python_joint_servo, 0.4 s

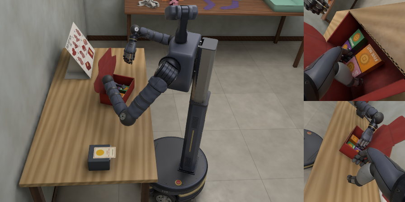R joints 28 52 -20 108 94 -91 -55, 433 -248 925, 0 3 -100, -2 100 3, 43, tips 15 17 124, 21 76 125, 4 76 125, -13 77 122, -28 78 110. L joints 31 26 -46 101 59 -72 -44, 468 36 800, 14 1 -99, -2 100 0, 70, tips 15 -4 125, 21 -89 125, 4 -89 126, -12 -90 122, -28 -91 109. Torso joints 685. Base. Camera -214 1536 2069, 20 -75 -62, -96 -29 4
right.servo_j([0.493, 0.906, -0.341, 1.890, 1.649, -1.595, -0.966])
right.gripper.move(0.043)
right.move_thumb(0.015, 0.017, 0.124)
right.move_index(0.021, 0.076, 0.125)
right.move_middle(0.004, 0.076, 0.125)
right.move_ring(-0.013, 0.077, 0.122)
right.move_little(-0.028, 0.078, 0.110)
left.servo_j([0.543, 0.449, -0.795, 1.771, 1.037, -1.253, -0.775])
left.gripper.move(0.070)
left.move_thumb(0.015, -0.004, 0.125)
left.move_index(0.021, -0.089, 0.125)
left.move_middle(0.004, -0.089, 0.126)
left.move_ring(-0.012, -0.090, 0.122)
left.move_little(-0.028, -0.091, 0.109)
torso.move(0.685)
base.move(0.000, 0.000, 0.000)

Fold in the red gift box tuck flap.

right.servo_j([0.492, 0.905, -0.342, 1.895, 1.644, -1.591, -0.963])
right.gripper.move(0.039)
right.move_thumb(0.015, 0.020, 0.124)
right.move_index(0.021, 0.072, 0.125)
right.move_middle(0.004, 0.073, 0.125)
right.move_ring(-0.013, 0.073, 0.122)
right.move_little(-0.028, 0.076, 0.110)
left.servo_j([0.553, 0.453, -0.791, 1.791, 1.042, -1.270, -0.758])
left.gripper.move(0.064)
left.move_thumb(0.015, -0.009, 0.125)
left.move_index(0.021, -0.084, 0.125)
left.move_middle(0.004, -0.083, 0.126)
left.move_ring(-0.012, -0.084, 0.122)
left.move_little(-0.028, -0.086, 0.109)
